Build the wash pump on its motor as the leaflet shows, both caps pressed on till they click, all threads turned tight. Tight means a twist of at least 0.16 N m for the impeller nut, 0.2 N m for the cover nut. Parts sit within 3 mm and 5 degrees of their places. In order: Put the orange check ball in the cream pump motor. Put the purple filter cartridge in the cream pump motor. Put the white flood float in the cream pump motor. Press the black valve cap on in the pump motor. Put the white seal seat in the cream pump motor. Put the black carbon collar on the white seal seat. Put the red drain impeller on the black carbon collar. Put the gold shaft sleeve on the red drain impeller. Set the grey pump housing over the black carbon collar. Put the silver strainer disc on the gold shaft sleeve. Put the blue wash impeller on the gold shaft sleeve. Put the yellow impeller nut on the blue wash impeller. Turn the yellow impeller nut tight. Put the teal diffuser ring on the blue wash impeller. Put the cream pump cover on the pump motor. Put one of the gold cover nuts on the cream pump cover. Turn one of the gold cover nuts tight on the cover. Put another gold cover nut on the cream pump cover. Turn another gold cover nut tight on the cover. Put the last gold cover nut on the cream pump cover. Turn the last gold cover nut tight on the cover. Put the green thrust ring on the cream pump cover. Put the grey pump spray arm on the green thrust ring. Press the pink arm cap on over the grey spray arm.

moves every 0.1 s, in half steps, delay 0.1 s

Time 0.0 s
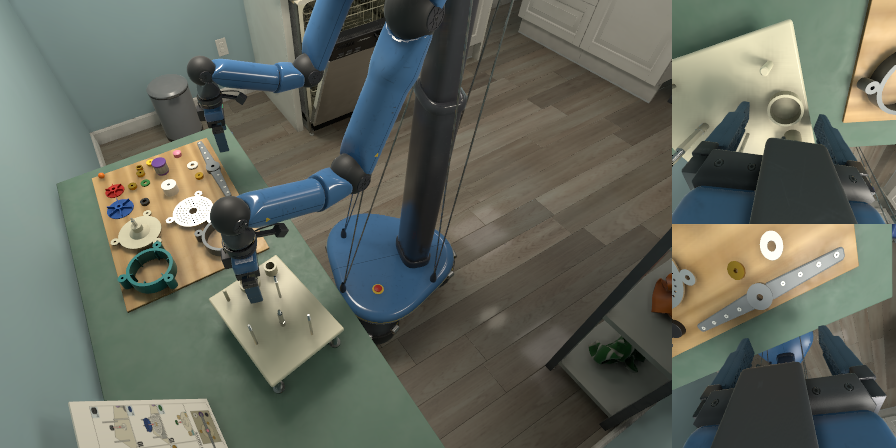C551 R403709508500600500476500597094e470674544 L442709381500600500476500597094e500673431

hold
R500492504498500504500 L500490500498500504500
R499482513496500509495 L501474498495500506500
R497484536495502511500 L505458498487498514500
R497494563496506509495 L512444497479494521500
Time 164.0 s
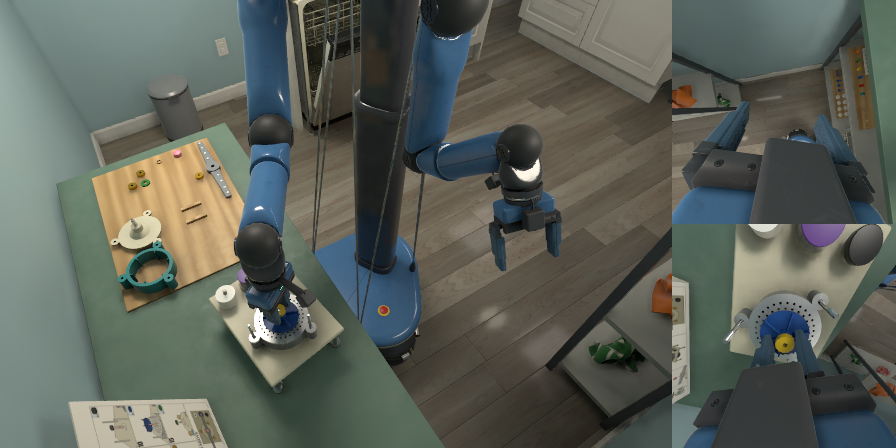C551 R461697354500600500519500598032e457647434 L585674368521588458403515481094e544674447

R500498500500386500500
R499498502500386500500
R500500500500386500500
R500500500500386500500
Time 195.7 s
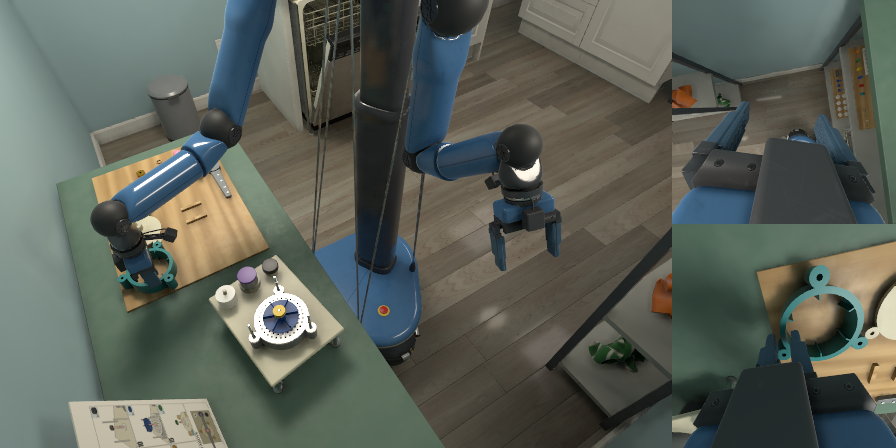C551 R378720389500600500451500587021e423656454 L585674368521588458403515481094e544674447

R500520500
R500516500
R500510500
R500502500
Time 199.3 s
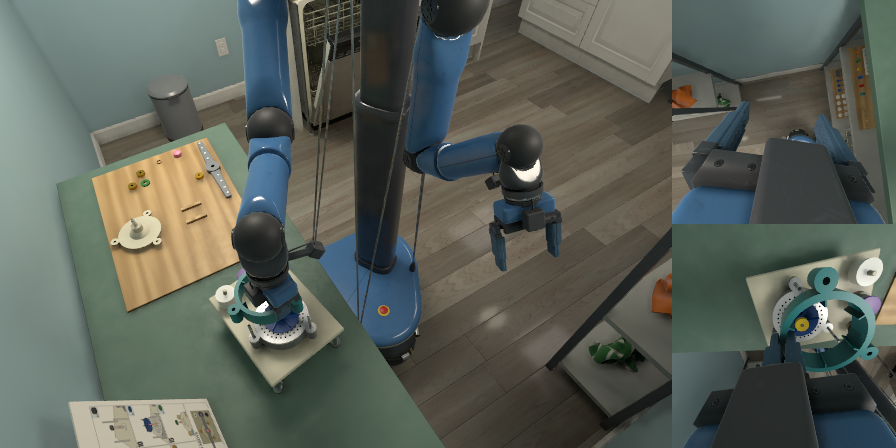C551 R468681345500600500437500577009e461634423 L585675368521588458403515481094e544674447

R508506497
hold
hold
R500500500
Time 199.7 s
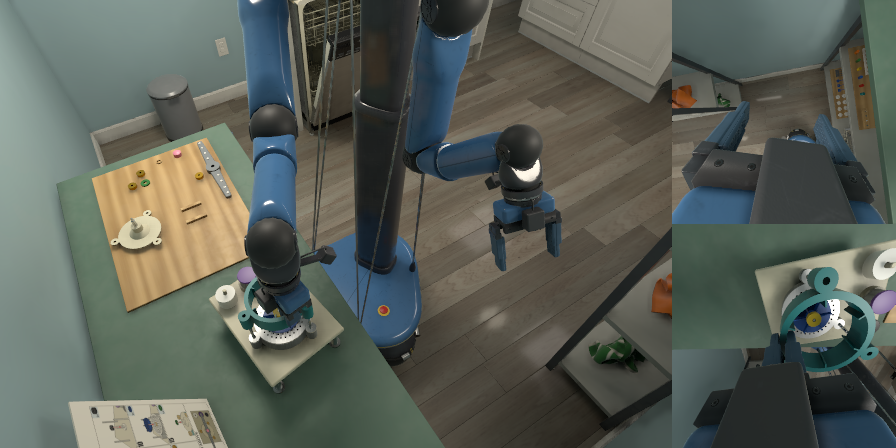C551 R469682344500600500436500577009e462633423 L585674368521588458403515481094e544674447

hold
hold
hold
R499498502
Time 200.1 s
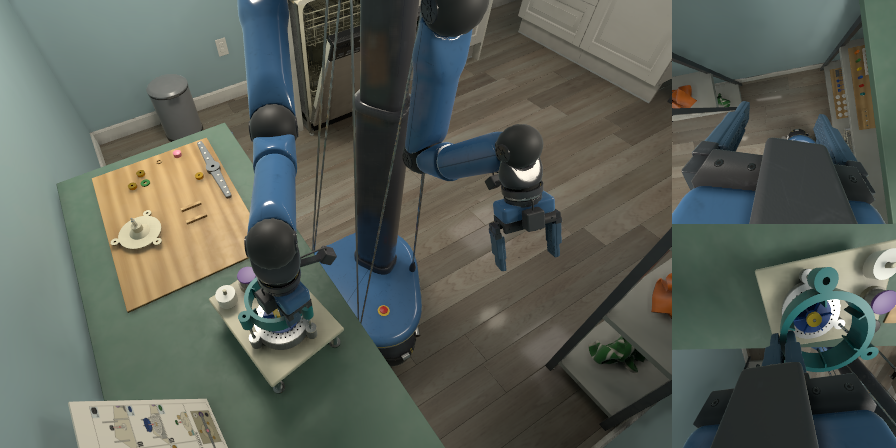C551 R470682344500600500436500577009e462633423 L585674368521588458403515481094e544674447

hold
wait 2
R501502503
R501504503
R501502503
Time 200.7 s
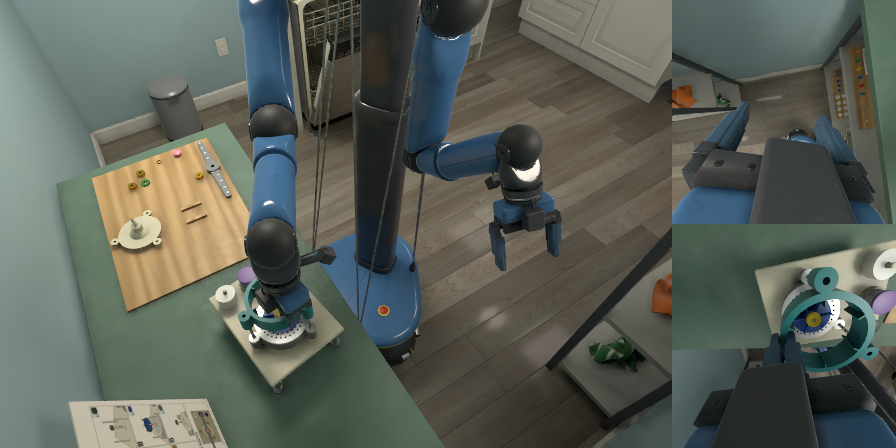C551 R470683344500600500436500577009e462634423 L585674368521588458403515481094e544674447

R501500503
R501504503
R500508500
R500510500
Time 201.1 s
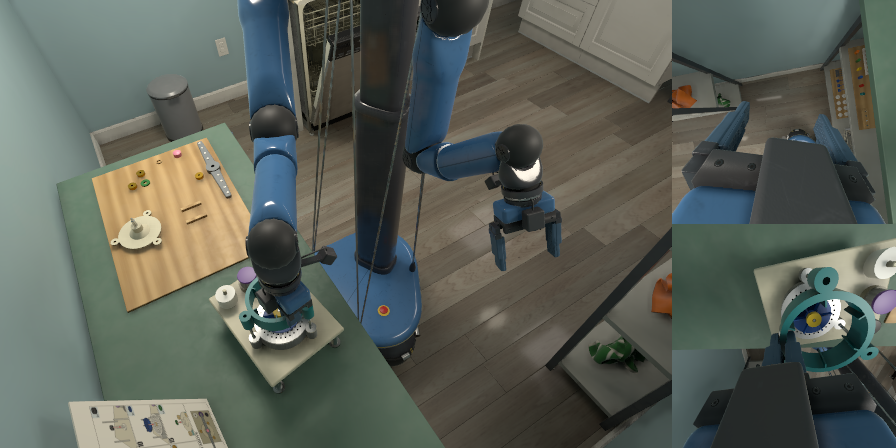C551 R470684344500600500436500577009e462634424 L585674368521588458403515481094e544674447

R500508500
R499510502
R500510500
R500508500
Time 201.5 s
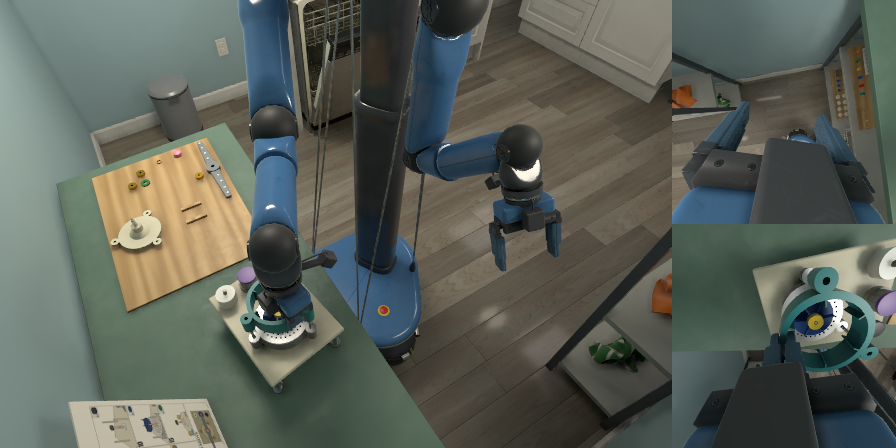C551 R470687344500600500436500577009e462634424 L585674368521588458403515481094e544674447

R500508500
R499510502
R499510502
R500510500
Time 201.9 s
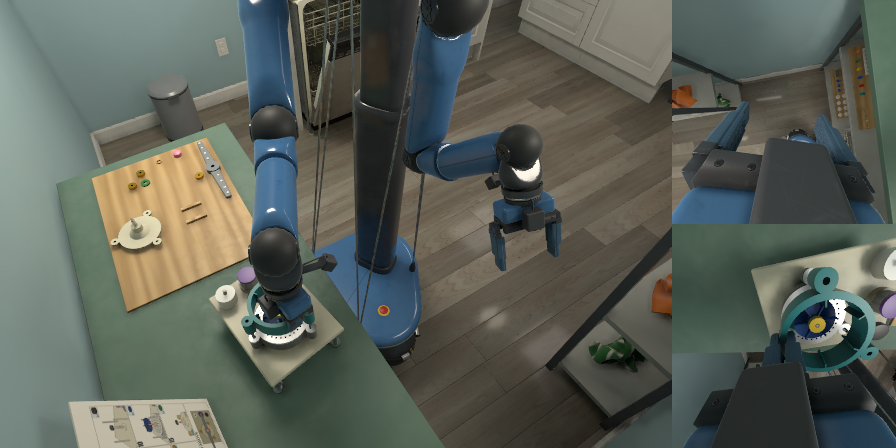C551 R470689344500600500436500577009e462635424 L585674368521588458403515481094e544674447

R500510500
R500508500
R500508500
R500508500
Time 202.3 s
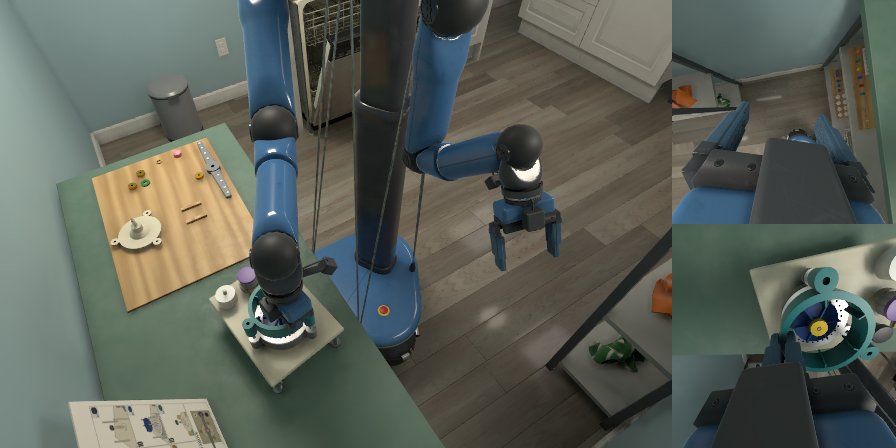C551 R470692344500600500436500577009e462634424 L585674368521588458403515481094e544674447

R499510502
R501510503
R501510503
R500508500
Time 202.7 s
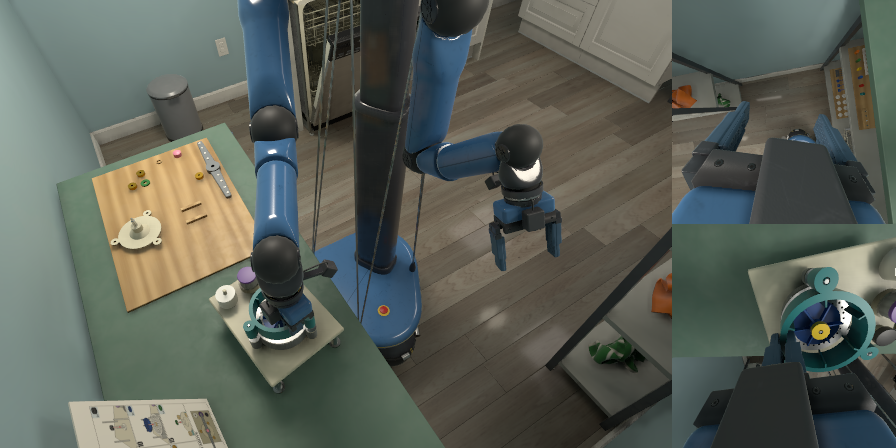C551 R470694344500600500436500577009e462635424 L585674368521588458403515481094e544674447

R500510500
R500510500
R500510500
R500508500
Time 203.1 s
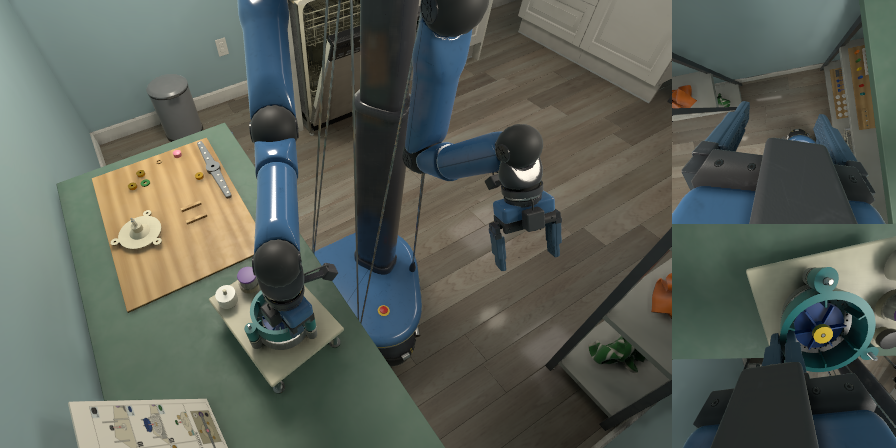C551 R470697344500600500436500577009e462634424 L585674368521588458403515481094e544674447

R499508502
hold
hold
hold
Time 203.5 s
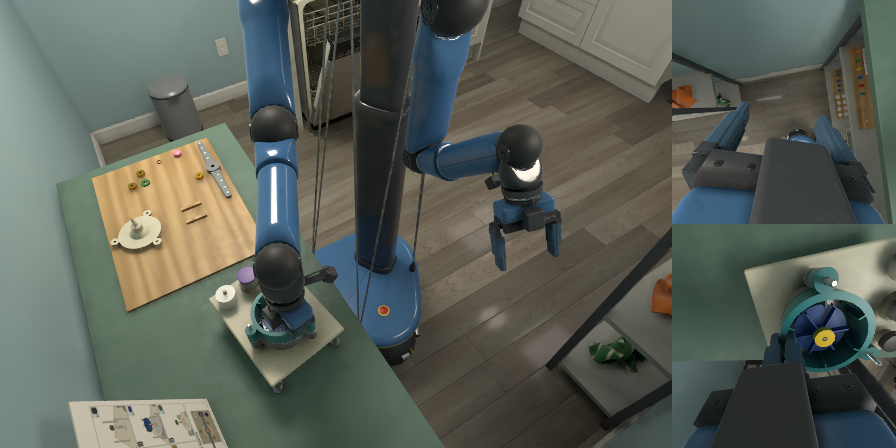C551 R470698344500600500436500577009e462634424 L585674368521588458403515481094e544674447

R500500500500500500510
R500500500500500500507
hold
hold
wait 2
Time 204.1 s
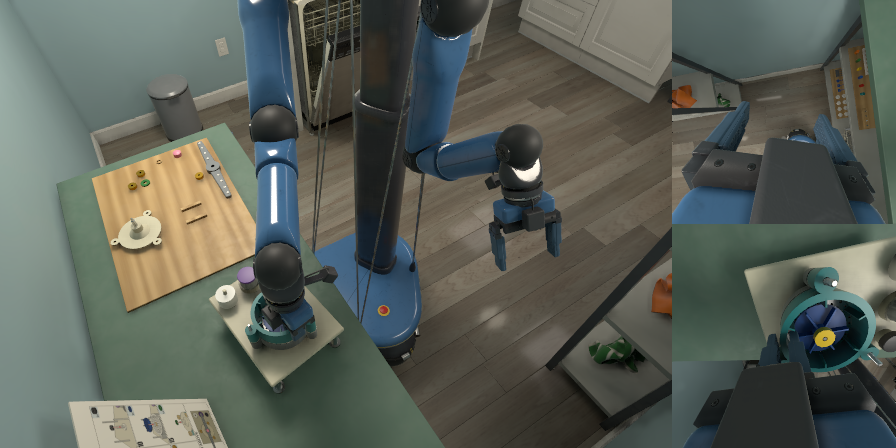C551 R470698344500600500436500577016e462634424 L585674368521588458403515481094e544674447

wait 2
R499484502
R496468505
R481466513
R462476529500502500503
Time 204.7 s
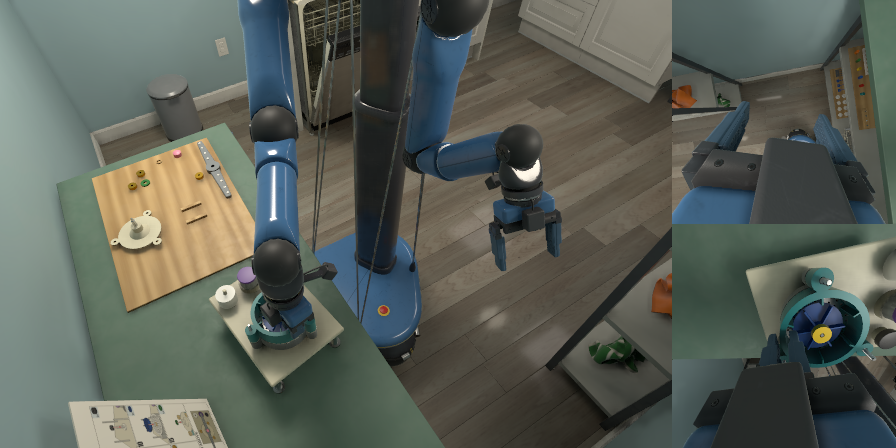C551 R469694345500600500436500577016e461637425 L585674368521588458403515481094e544674447

R439488546
R420496562500504500504
R408502570
R404506572502504501500
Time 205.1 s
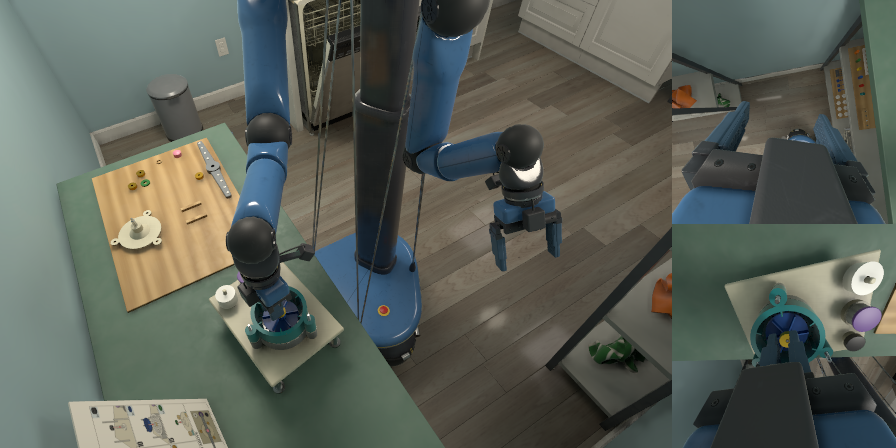C551 R452691358500600499438501578020e453650437 L585674368521588458403515481094e544674447

R404508574502504501500
R404510574500504500505
R403512572497504501500
R403516572495504502500
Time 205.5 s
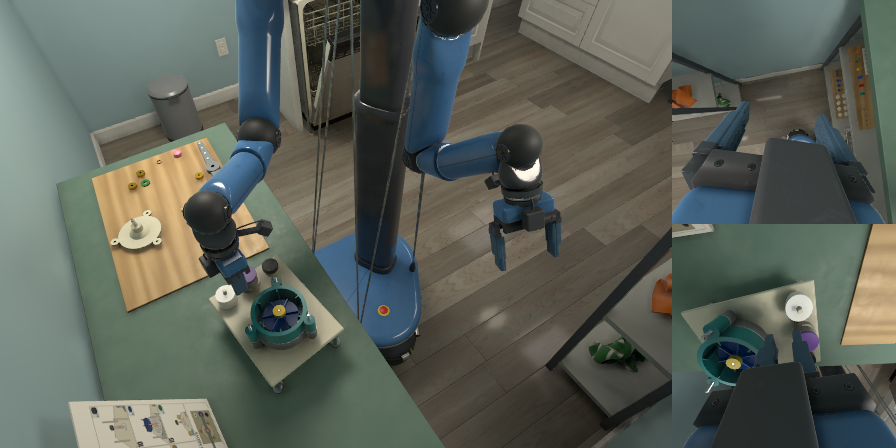C551 R433693372500600498440502580025e445659450 L585674368521588458403515481094e544674447

R403518572496504503500
R403518572498506504504
R404516572501506503500
R404516572502504501500
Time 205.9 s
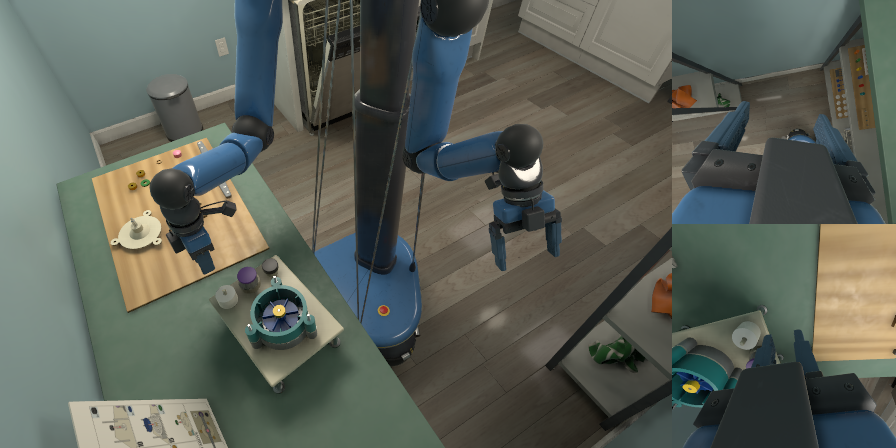C551 R412697388499600495443503582029e439665462 L585674368521588458403515481094e544674447

R404518572504506500500
R404518574504506500503
R406518573505506498500
R406518573505506498500
